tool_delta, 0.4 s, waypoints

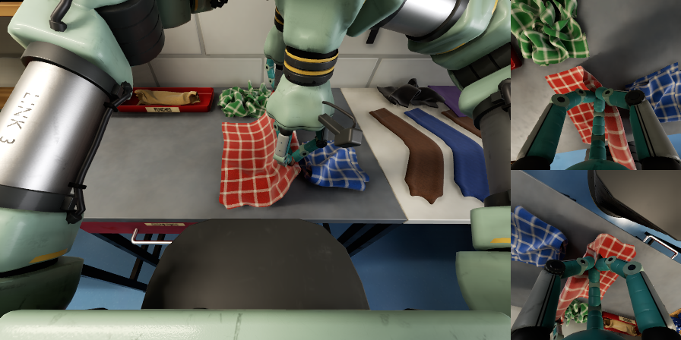R 64 262 238, 0 100 0, -100 0 4, 2, tips 0 -10 143, 5 5 142, -10 2 143. L 65 263 489, -1 97 22, 98 -4 18, 2, tips 0 8 143, 2 -8 142, -11 1 144. Base. Head 0 52. Camera 1203, 0 79 62, 100 0 0

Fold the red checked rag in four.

R499464523500500500515t500520487i478485481m527488479 L488536522500499500520t500481487i479520478m531511476 B500500500
